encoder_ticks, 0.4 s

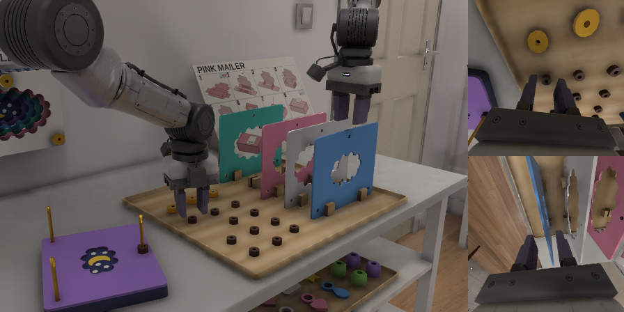R joints -19 49 -103 116 -30 -74 31, -166 -214 202, 0 0 -100, 98 -21 0, 34. L joints -2 18 -86 82 -1 -64 55, 47 39 37, 0 0 -100, -53 -85 0, 32. Torso joints 689. Base. Camera -508 675 400, 55 -78 -29, -81 -58 0
1833,2603,878,3368,1709,1210,2400,34,2028,2248,1067,2977,2042,1319,2668,32,689,0,0,2048

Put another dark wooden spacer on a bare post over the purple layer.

1833,2603,878,3368,1709,1210,2400,34,2027,2232,1070,2929,2040,1352,2666,0,689,0,0,2048
